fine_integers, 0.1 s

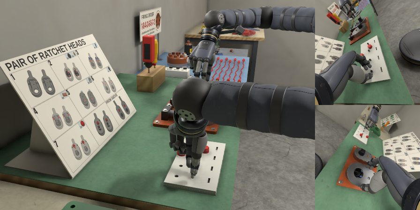R 507 -82 104, 0 1 -100, 19 98 1, 58, tips 12 13 125, 23 85 126, 6 87 126, -10 43 57, -22 42 51. L 459 378 46, 0 0 -100, -25 97 0, 14, tips 15 -32 125, 23 -62 126, 6 -62 125, -10 -40 66, -21 -39 60. Base. Camera 366 967 422, 27 -89 -37, -96 -29 0
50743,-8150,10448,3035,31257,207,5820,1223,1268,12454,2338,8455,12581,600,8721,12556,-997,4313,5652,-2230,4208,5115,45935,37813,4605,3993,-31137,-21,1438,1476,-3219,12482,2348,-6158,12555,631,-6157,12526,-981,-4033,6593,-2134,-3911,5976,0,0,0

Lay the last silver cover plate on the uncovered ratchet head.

51101,-6155,10033,984,31399,206,4327,1824,5161,11351,2184,6656,12380,545,6525,12053,-1004,4325,5645,-2200,4213,5102,45899,37809,4629,3964,-31141,-14,1393,1488,-3222,12485,2381,-6125,12601,680,-6096,12568,-982,-4032,6596,-2105,-3925,5911,0,0,-2
